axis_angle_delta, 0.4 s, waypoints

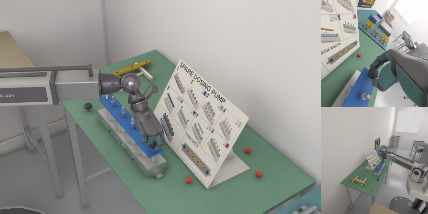R 621 -373 137, 2 0 -100, 7 -100 1, 23, tips 2 28 120, 26 64 122, 8 69 123, -8 29 70, -16 30 61. Base. Camera 86 -1389 1220, 38 68 -63, 87 -49 -1

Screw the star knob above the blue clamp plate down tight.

position: -0.4 0.0 0.1; rotation: 0.02 0.03 -1.00 20.0; gripper: 0.6; thumb: 2.2 2.1 -0.7; index: -0.4 -0.9 -0.3; middle: -0.3 -1.2 -0.4; ring: 0.0 -0.1 -0.5; little: 0.0 0.1 -0.2
base: 0.0 0.0 0.0
